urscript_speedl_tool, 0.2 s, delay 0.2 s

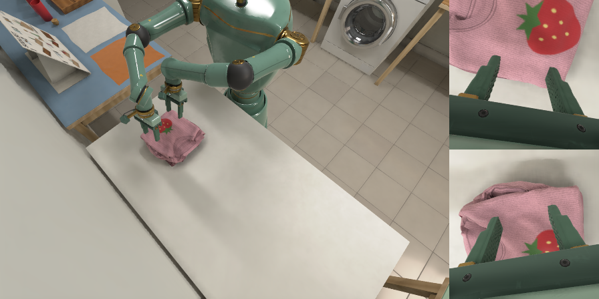R -333 819 451, -10 96 -26, -81 7 58, 60. L -246 823 568, -16 94 -31, -81 5 58, 60. Base. Camera 948, -2 91 42, 100 2 0

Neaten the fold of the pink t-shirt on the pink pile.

speedl(in_tool([0.025, 0.008, 0.000, 0.04, -0.12, 0.52]), a=5) # right
rq_move(118) # right
speedl(in_tool([0.026, -0.073, -0.009, -0.22, 0.09, 0.44]), a=5) # left
rq_move(112) # left
set_base([0.000, 0.000, 0.00])
